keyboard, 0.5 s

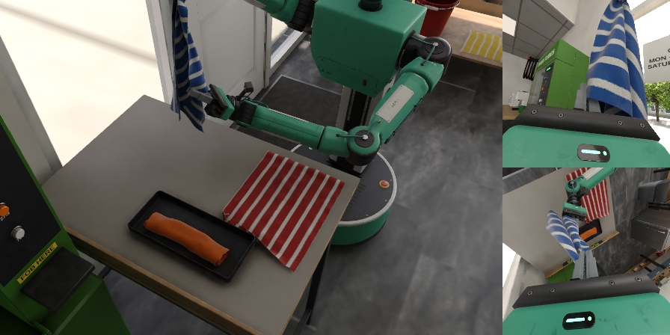R -169 543 1071, 17 90 -41, 71 -40 -58, 2. L -166 793 993, -71 -64 -29, -40 3 92, 2. Base. Camera 1941, 0 75 66, 100 0 0

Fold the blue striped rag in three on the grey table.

R> a10 f24 w23 e1 j2 x2 L> d40 f7 w6 k4 e5 l11 x2
